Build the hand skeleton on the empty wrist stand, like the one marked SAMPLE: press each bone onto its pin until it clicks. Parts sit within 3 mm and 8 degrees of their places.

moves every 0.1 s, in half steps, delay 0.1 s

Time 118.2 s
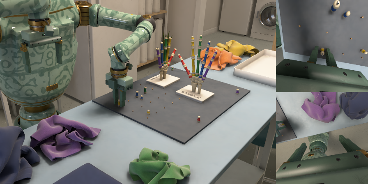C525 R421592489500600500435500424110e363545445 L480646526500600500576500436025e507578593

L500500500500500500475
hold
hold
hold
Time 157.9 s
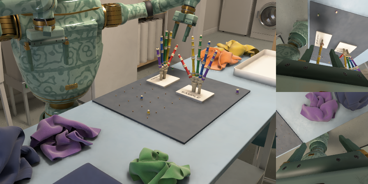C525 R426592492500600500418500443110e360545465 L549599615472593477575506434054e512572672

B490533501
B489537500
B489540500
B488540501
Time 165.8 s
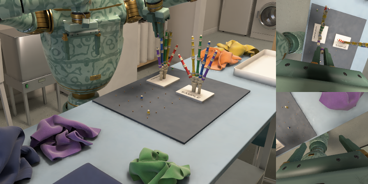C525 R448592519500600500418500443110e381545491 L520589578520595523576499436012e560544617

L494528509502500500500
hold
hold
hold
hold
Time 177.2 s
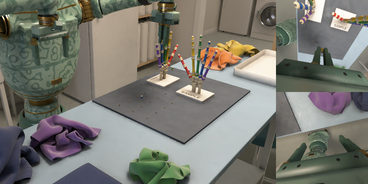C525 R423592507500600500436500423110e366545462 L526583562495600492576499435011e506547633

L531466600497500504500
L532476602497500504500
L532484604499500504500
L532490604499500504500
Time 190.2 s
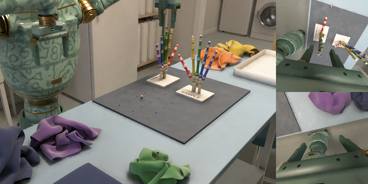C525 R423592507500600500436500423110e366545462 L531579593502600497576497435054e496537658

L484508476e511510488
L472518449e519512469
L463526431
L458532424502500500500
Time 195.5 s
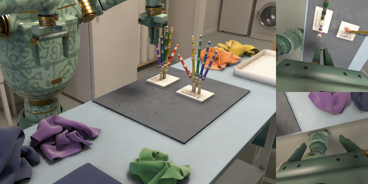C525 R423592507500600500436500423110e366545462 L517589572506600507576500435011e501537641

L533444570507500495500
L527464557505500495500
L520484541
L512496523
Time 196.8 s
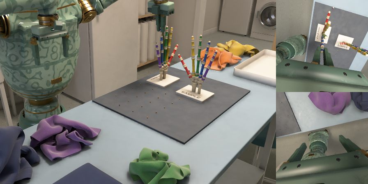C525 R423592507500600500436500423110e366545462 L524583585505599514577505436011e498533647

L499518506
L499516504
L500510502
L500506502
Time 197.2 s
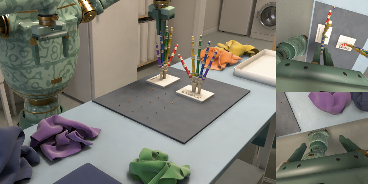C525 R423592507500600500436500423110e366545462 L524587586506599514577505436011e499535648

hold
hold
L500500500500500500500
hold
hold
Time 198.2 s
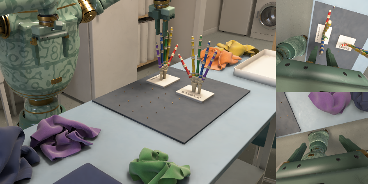C525 R423592507500600500436500423110e366545462 L524587586506599514577505436032e499535648

L498498500500500500522
L498488500
L498474500
L515464515500494500500e497496504
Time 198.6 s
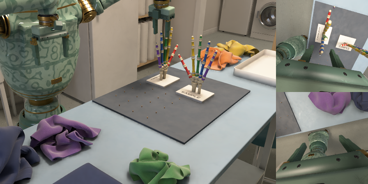C525 R423592507500600500436500423110e366545462 L524585586506599514577505436054e498534647

L541460539498484502500e496504520
L561464559494478501500e498512528
L572470570494474501497e498514528
L574492570494472501500
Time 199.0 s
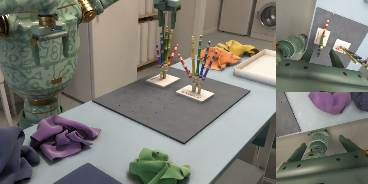C525 R423592507500600500436500423110e366545462 L536576597502599510585503448051e498536653

L574522570494474501495
L568550565494478499500
L559570559496482499494
L551580551498484500500
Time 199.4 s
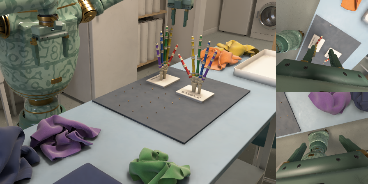C525 R423592507500600500436500423110e366545462 L549583609500600506592502462040e499543658

L546586546498484500495
L544592544496486499500
L542594543496486497497
L536596536496488497500
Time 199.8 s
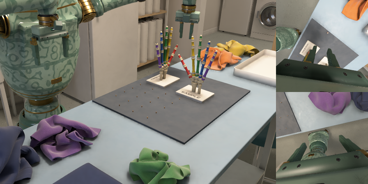C525 R423592507500600500436500423110e366545462 L560603619499600504596502473032e501553660

L529600528496490499500
L520604520496490499500
L512606513498492498500
L505592507498494498500
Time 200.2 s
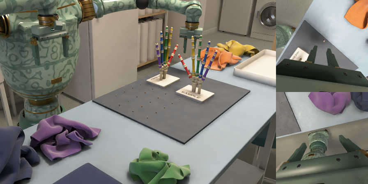C525 R423592507500600500436500423110e366545462 L565625625499600501598502480032e503562659

L500568502
L498538500498498498500
L498514498
hold
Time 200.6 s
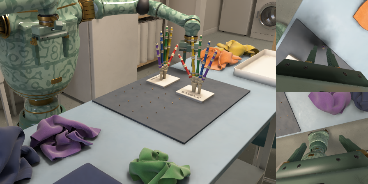C525 R423592507500600500436500423110e366545462 L565638625499600501599501483032e503566658

hold
hold
L505518495500500500497
L508534491500502500493
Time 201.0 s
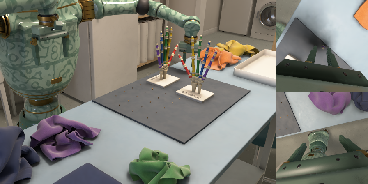C525 R423592507500600500436500423110e366545462 L566640625499600500599501483032e503567657

L506536493
L502528498
L500514502
hold
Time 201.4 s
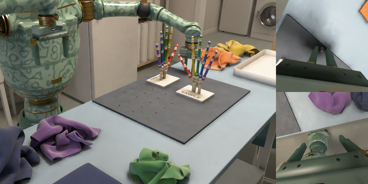C525 R423592507500600500436500423110e366545462 L567646624499600500598501482025e504570655

hold
L500498500498500498475
hold
L498500500500500500500
hold
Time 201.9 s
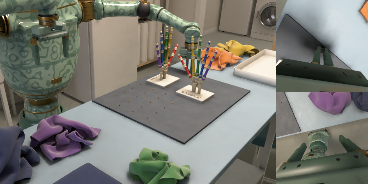C525 R423592507500600500436500423110e366545462 L567646624500600500598500482011e504570655

hold
hold
L500480502
L500460500
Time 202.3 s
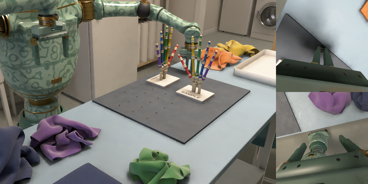C525 R423592507500600500436500423110e366545462 L567645624500600500598500482011e504569656

L498432500
L498408500502502500500
L498396500502504500500
L496392499504504501500
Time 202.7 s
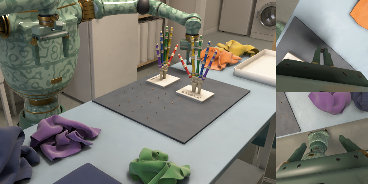C525 R423592507500600500436500423110e366545462 L567629624501600500598499481011e503562658

L491392494504504501500e494450501
L483394484504506499500
L471400474506510499500
L461404463506512499500
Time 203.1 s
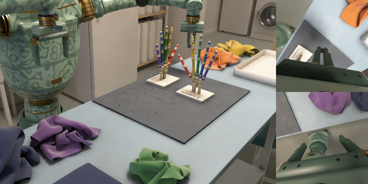C525 R423592507500600500436500423110e366545462 L563603621502600504597499476011e501552659

L454410456507512497500
L448414453507512497500
L445418450509514498500
L441422447509514498500
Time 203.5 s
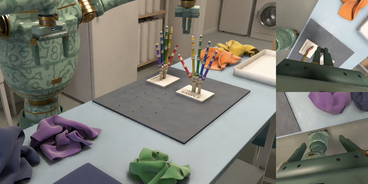C525 R423592507500600500436500423110e366545462 L554586612505600508595497468011e499542657

L437430440509514498500
L431442437509516498500
L426462432509518498500
L425480428511518496500
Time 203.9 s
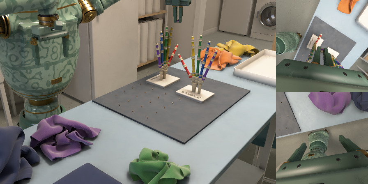C525 R423592507500600500436500423110e366545462 L540572599509599514590497457011e497533651

L423504427511518496500
L423528429509520496500
L429546437509520496500
L440558445509520496500
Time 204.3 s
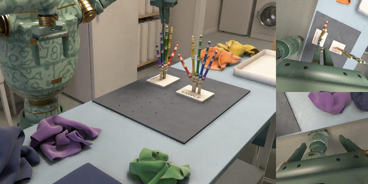C525 R423592507500600500436500423110e366545462 L524575583516597520583498444011e498531641

L464558468509516498500
L486552491504510499500
L496532499
L500510502500502500500
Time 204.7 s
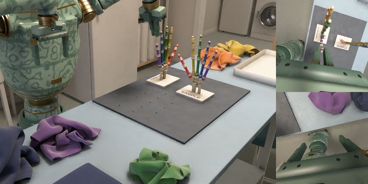C525 R423592507500600500436500423110e366545462 L518587578520595524577500436011e501535638

hold
L498498500
hold
hold
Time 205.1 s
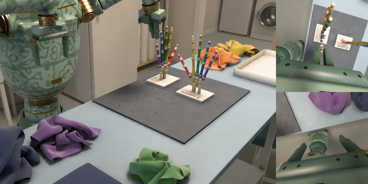C525 R423592507500600500436500423110e366545462 L518588578520595524576500436011e501535637

L502510502505498505500
L501522504509496508500
L503524507507498506500
L503520507
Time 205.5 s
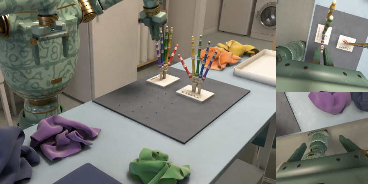C525 R423592506500600500436500423110e366545462 L518592578516595529577506437011e501536636

L503518507
L503516507
L501510504
hold
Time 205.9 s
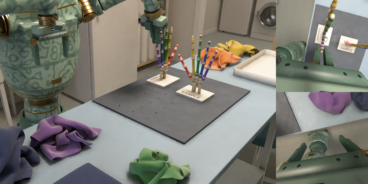C525 R422592506500600500436500423110e366545462 L519594579516595528577506437011e502537636

hold
L500500502500500500500
hold
hold
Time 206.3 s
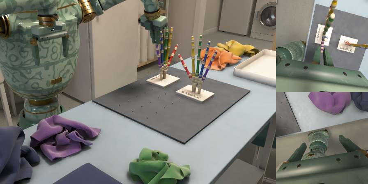C525 R423592507500600500436500423110e366545462 L519594579516595528577505437011e502537636

L500500502
L500498502500500500500
hold
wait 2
L498500500500500500521
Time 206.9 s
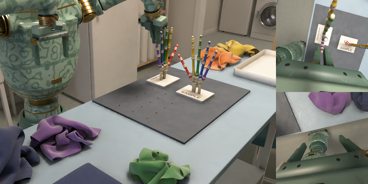C525 R423592507500600500436500423110e366545462 L519594579516595528577505437011e502537637

hold
L500498502
hold
L500498500500500500522
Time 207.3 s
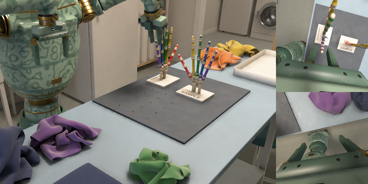C525 R423592507500600500436500423110e366545462 L519594579516595528577505437032e502537637

L498490498
L495478495502498500500
L492454488
L489426482500500500510
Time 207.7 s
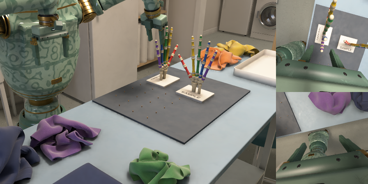C525 R423592507500600500436500423110e366545462 L518591578515595529578506437054e501534635

L488412481493500503500
L489410483484500509506
L492424490481502512500
L495444495483502511500
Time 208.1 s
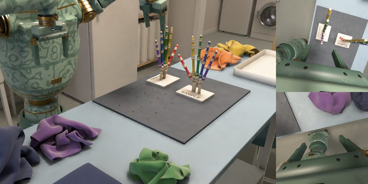C525 R423592507500600500436500423110e366545462 L516572574511597521577504437070e496526635

L496466497489500506500
hold
L500498500
hold
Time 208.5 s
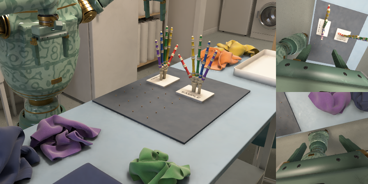C525 R423592507500600500436500423110e366545462 L515566573508599514577503436070e496526636

hold
hold
hold
hold
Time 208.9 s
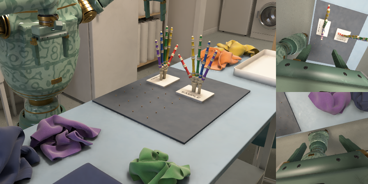C525 R423592507500600500436500423110e366545462 L516566573508599514577503436070e496526636

hold
hold
hold
hold
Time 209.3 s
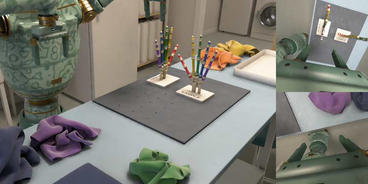C525 R423592507500600500436500423110e366545462 L516566573508599514577503436070e496526636

done
